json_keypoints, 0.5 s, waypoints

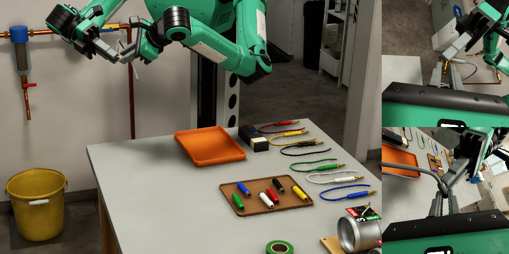R 725 186 1188, -1 93 -38, 43 34 84, 12. L 713 218 1192, 6 -82 -57, -72 -43 54, 16. Camera 2023 1329 1752, -75 -51 -41, -56 83 0
{"right": {"points": [726.3, 75.2, 1233.5, 718.5, 180.9, 1174.9, 732.2, 191.9, 1201.8]}, "left": {"points": [705.0, 316.5, 1260.2, 699.7, 210.2, 1201.9, 725.6, 225.6, 1182.5]}}

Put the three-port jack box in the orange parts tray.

{"right": {"points": [726.1, 75.1, 1233.2, 721.0, 182.9, 1179.8, 729.5, 189.8, 1196.5]}, "left": {"points": [690.5, 371.4, 1272.1, 679.7, 266.4, 1212.3, 707.5, 279.9, 1194.2]}}
